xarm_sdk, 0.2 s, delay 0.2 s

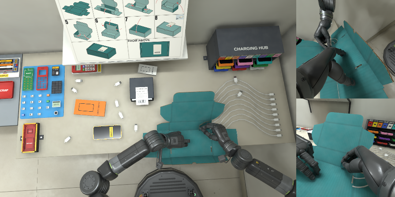R 495 -154 857, 23 57 -79, 96 -2 27, 0, tips 16 49 122, 24 54 125, 5 46 123, -10 43 56, -22 42 50. L 438 -9 836, 2 -2 -100, 1 100 -2, 96, tips 16 8 123, 24 -106 124, 6 -107 125, -10 -41 66, -22 -39 60. Base. Camera 421 124 1984, 22 -1 -98, -6 -100 0
right.set_servo_cartesian([494.8, -154.5, 857.0, 161.0, -33.5, 99.8])
right.set_gripper_position(0)
right.move_thumb(15.9, 48.7, 121.7)
right.move_index(24.2, 54.2, 125.4)
right.move_middle(4.5, 46.1, 123.0)
right.move_ring(-10.2, 42.9, 55.8)
right.move_little(-22.0, 41.7, 50.4)
left.set_servo_cartesian([438.0, -9.2, 835.7, -178.8, 1.1, 179.5])
left.set_gripper_position(850)
left.move_thumb(15.6, 8.2, 123.3)
left.move_index(23.6, -106.1, 124.1)
left.move_middle(6.4, -106.5, 125.4)
left.move_ring(-9.5, -40.7, 66.1)
left.move_little(-21.6, -38.8, 59.6)
base.move(0.0, 0.0, 0.0)

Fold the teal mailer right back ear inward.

right.set_servo_cartesian([485.9, -166.9, 872.8, 166.9, -34.0, 96.5])
right.set_gripper_position(3)
right.move_thumb(15.0, 45.0, 121.7)
right.move_index(24.2, 53.4, 125.5)
right.move_middle(4.7, 49.4, 125.2)
right.move_ring(-10.1, 42.2, 58.7)
right.move_little(-21.2, 40.7, 53.4)
left.set_servo_cartesian([435.1, -5.6, 822.5, -181.6, 0.2, 179.1])
left.set_gripper_position(750)
left.move_thumb(16.1, 7.5, 123.2)
left.move_index(23.6, -106.1, 123.9)
left.move_middle(7.5, -97.6, 127.4)
left.move_ring(-9.5, -40.7, 66.2)
left.move_little(-20.6, -38.9, 59.4)
